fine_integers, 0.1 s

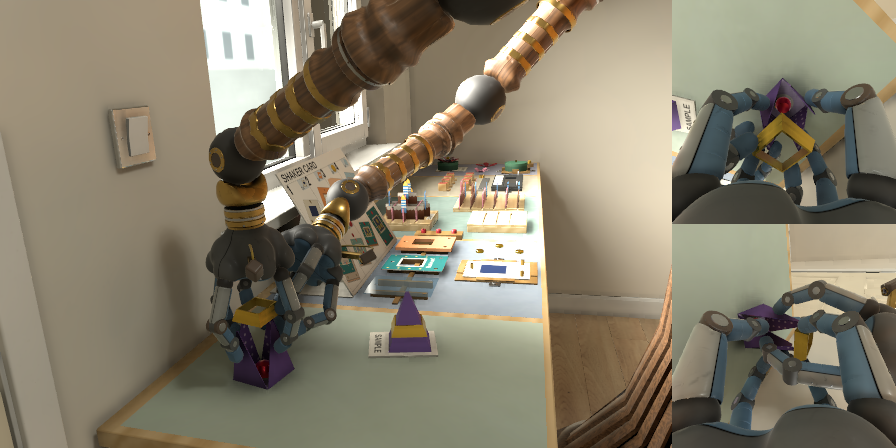R 696 394 88, 26 84 -47, 78 11 62, 67, tips 0 -42 177, 43 -3 178, -3 44 178, -38 0 176. L 708 432 66, 0 -1 -100, 30 95 -1, 74, tips 0 53 179, 41 0 179, 0 -41 179, -41 0 179. Base. Camera 355 1177 444, 27 -93 -25, -96 -26 -7
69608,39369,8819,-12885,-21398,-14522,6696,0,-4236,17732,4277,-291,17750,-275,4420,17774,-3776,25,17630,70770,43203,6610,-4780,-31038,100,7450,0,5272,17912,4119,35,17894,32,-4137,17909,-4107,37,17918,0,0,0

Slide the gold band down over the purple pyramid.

69658,39530,8785,-12894,-21403,-14522,5230,0,-4284,17737,3858,-20,17642,46,3993,17626,-3770,25,17619,70808,43232,6267,-4768,-31055,80,5136,0,3972,17912,2919,35,17894,32,-2837,17909,-2807,37,17918,5,-11,-1
